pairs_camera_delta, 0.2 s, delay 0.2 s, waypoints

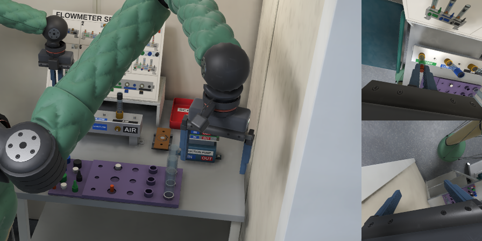R 65 78 1192, -7 84 54, -96 -21 20, 110. L -430 -129 2098, -7 84 54, 99 10 -3, 11. Base. Camera 1272, 7 -84 -54

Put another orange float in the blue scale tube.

R: position x=+0 y=+0 z=+0 rotation rx=+0.1 ry=+0.1 rz=-0.1 | L: position x=+2 y=-3 z=-5 rotation rx=-0.1 ry=+0.1 rz=-0.2 grip=+11 | base forward=+0 left=+0 turn_left=+0.0
